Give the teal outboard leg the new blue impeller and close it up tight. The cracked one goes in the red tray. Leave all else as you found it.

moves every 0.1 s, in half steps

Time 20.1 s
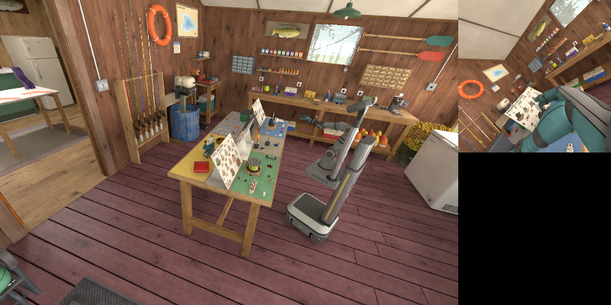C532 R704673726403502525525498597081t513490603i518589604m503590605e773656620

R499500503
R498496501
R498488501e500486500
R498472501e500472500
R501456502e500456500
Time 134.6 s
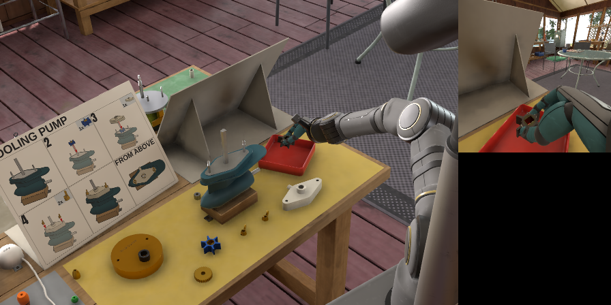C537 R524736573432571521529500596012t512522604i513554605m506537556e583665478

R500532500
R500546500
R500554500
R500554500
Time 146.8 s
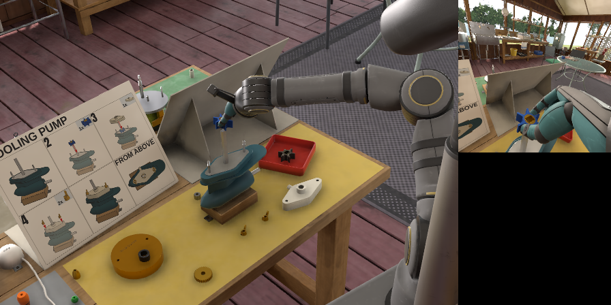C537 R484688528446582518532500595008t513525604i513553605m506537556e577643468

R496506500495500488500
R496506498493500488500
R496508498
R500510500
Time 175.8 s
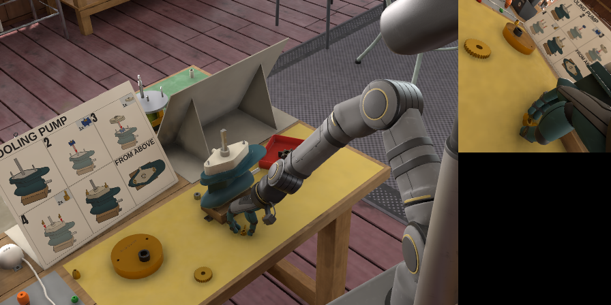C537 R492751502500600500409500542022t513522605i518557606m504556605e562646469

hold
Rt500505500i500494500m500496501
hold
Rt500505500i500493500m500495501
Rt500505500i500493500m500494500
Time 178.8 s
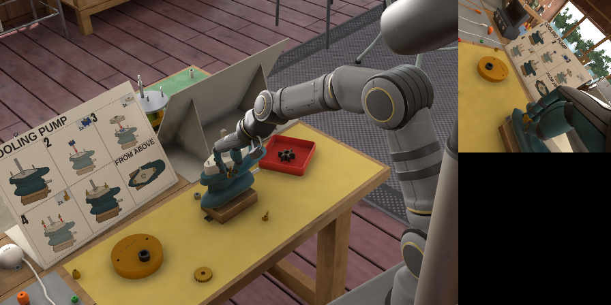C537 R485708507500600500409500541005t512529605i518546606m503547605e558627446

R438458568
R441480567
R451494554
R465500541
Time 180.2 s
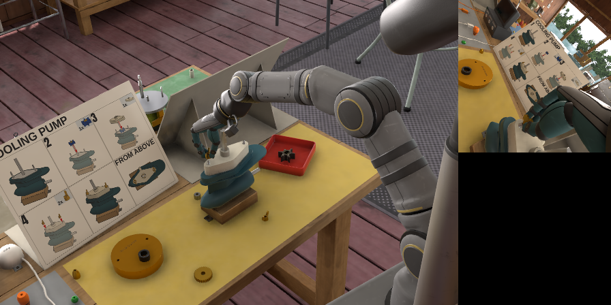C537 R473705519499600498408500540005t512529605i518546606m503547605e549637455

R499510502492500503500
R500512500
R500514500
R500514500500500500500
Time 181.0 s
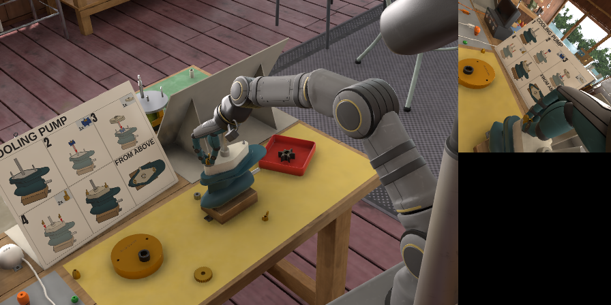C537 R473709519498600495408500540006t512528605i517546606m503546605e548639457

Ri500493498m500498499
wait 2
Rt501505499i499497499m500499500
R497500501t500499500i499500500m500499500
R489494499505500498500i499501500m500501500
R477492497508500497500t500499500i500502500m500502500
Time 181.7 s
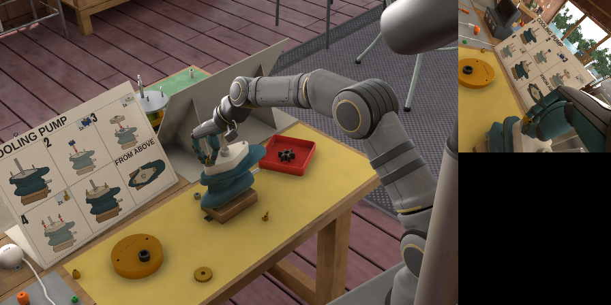C537 R473709519499600497408500540009t512525605i517547606m503547605e548639457

R471490495510500498500t500499500i500503500m500503500
R467492490t501500499i500504500m500504500
R464496496t501497499i500511500m500509500
R461498503t502493498i500514499m500513500
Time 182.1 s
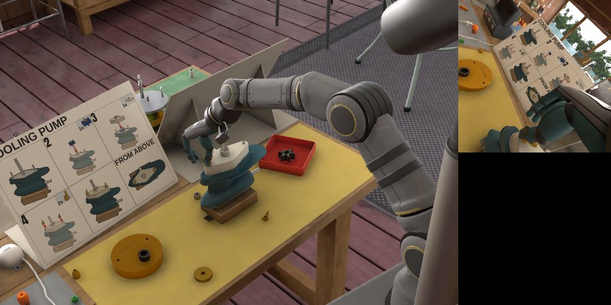C537 R468708518500600500408500540023t512518605i517554606m503553605e545639455

R465500521t501491498i500513499m500513500
R473500533t501492498
R491500545500500500500
R511500546
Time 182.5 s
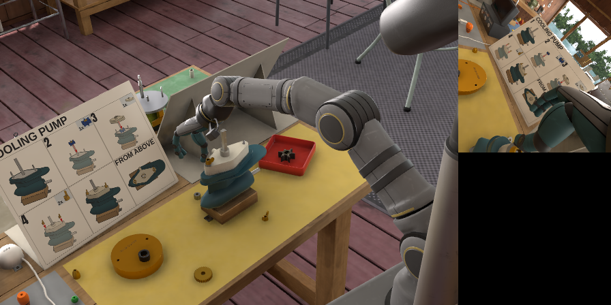C537 R464708522500600500408500540044t515508603i517564605m503564605e541645458

R532500536t499501500
R546500520t497502500
R552500499t494502501
R545500477t495501501
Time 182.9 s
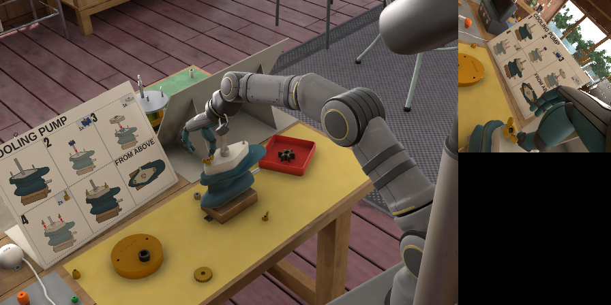C537 R470708525500600500408500540040t512512604i517564605m503564605e544644460

R525498459t497500501
R506500452
R481500457
R464500469t501500500
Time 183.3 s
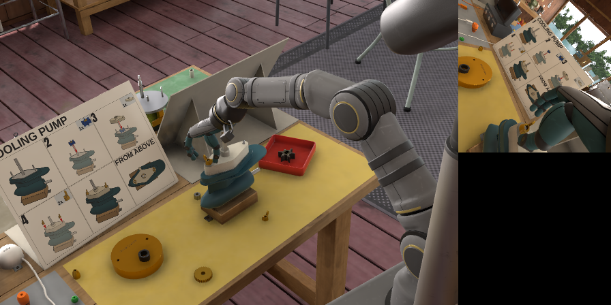C537 R470708519500600500408500540040t510512604i517564605m503564605e547639456

R455500491t502501500
R456500512t503501500
R468500533
R485500544t503503500
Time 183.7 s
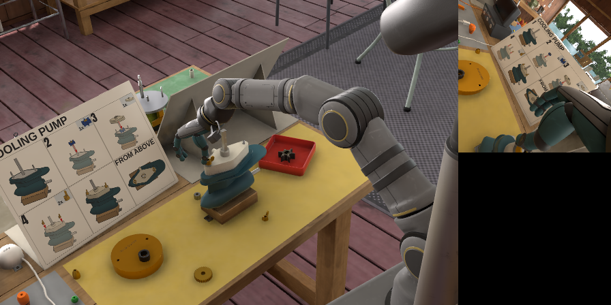C537 R464708520500600500408500540042t513510604i517564605m503564605e542643457

R508500546
R529498541t500504500
R544498524
R549500504
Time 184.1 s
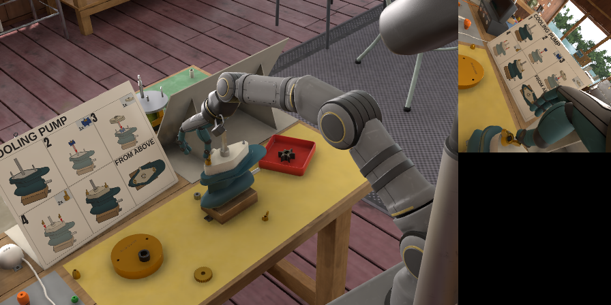C537 R467708526500600500408500540036t515515604i517564605m503564605e543646460

R544500479t497500500
R530500461t497498501
R507500454
R484500454t500497500
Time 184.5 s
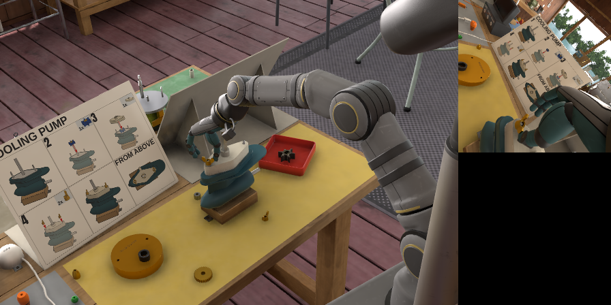C537 R472708521499600500408499540037t511514605i517564605m503564605e547640457

R465500467
R454500484t502498500
R455500509t502499500
R464500529t503500500
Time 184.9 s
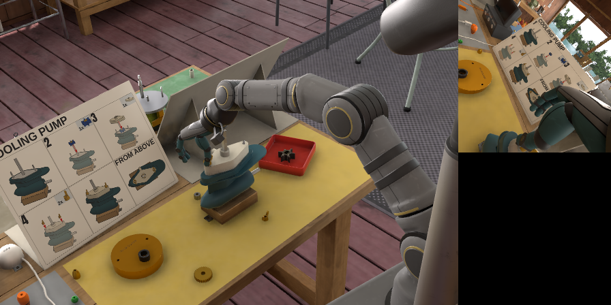C537 R465708518500600500408500540041t512510605i517564605m503564605e544641456

R483500543t502502500
R503500548
R526498542t500504500
R542498527t498503500
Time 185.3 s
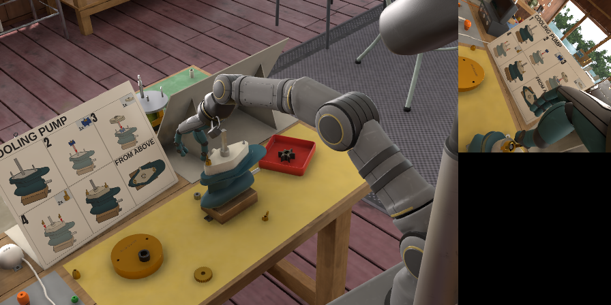C537 R465708525500600500408500540038t516513605i517564605m503564605e542647460

R548500506t497502499
R547500485
R531500464t497498500
R514500453
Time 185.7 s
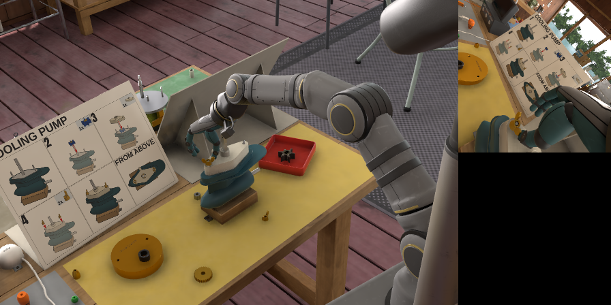C537 R472708523500600500408500540037t511515604i517564605m503564605e546642459

R487500454t499497500
R469498463t501498500
R457498483t502498500
R454498504
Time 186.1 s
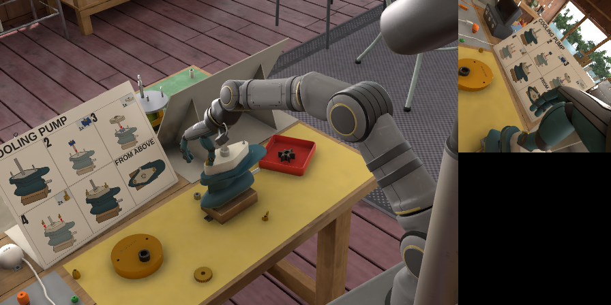C537 R467708518500600500408500540041t511511604i517564605m503564605e546639456

R463500526t503500500
R479502543
R501500547t501503500
R521500544
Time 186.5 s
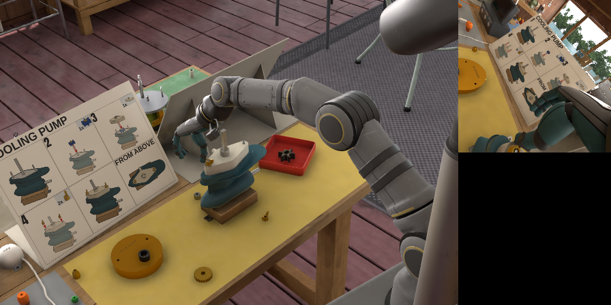C537 R464709523500600500408500540041t515511604i517564605m503564605e541646459

R540500528t499503500
R548500510t498502500
R546500489t497500500
R535500470t497499500
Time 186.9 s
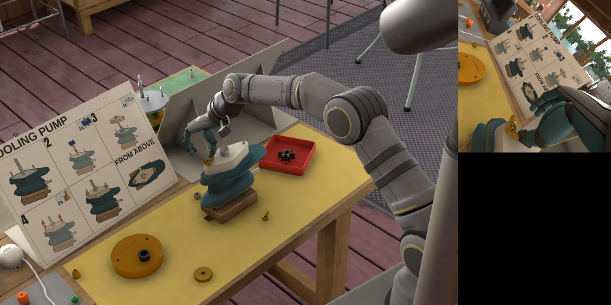C537 R470709525500600500408500540036t513515604i517564605m503564605e545644460

R514500462t498498500
R499500462
R491498473t500497501
R488498483
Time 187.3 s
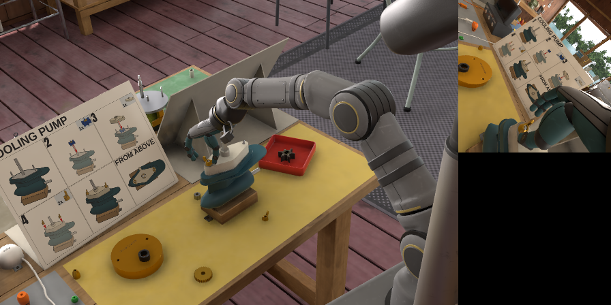C537 R471709520500600500408500540039t511513605i517564605m503564605e547639457

R491498491t502498500
hold
Rt503500500
hold
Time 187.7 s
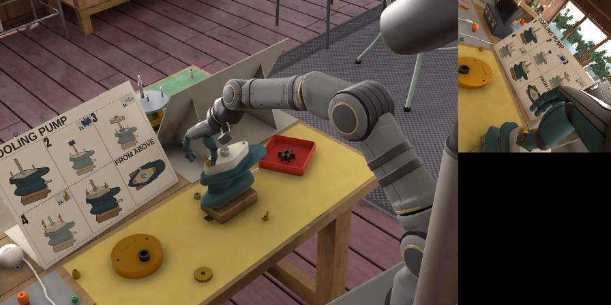C537 R470709519500600500408500540040t512511605i517564605m503564605e546639456

hold
Rt502502500
Rt502502500
hold
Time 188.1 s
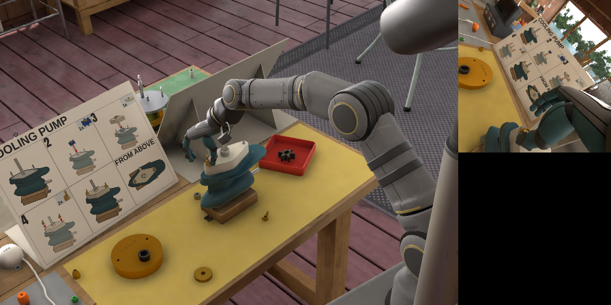C537 R470709519500600500408500540040t512512605i517564605m503564605e546639456

Rt502502500
hold
hold
R498498499t502502499
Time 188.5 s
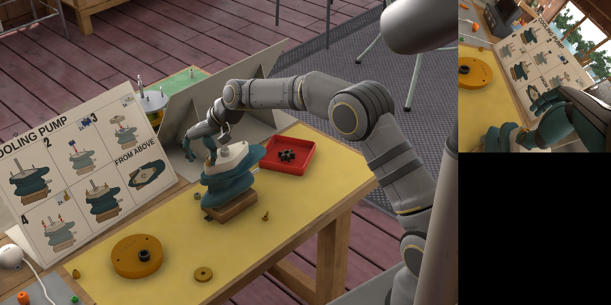C537 R470709519500600500408500540040t513512605i517564605m503564605e546639456

R496498498
R495498497
R492498498t501502500
R492498498
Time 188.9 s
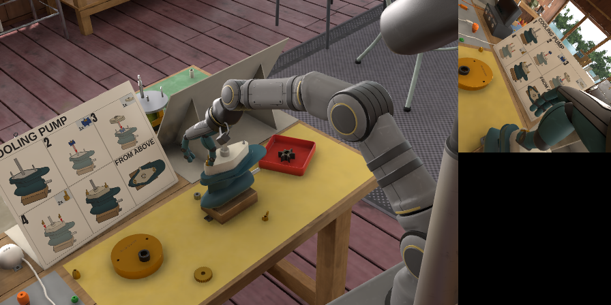C537 R469709518500600500408500540039t513512604i517564605m503564605e546639456

R489500499
R488500501
R487500503
R489500504t500503500
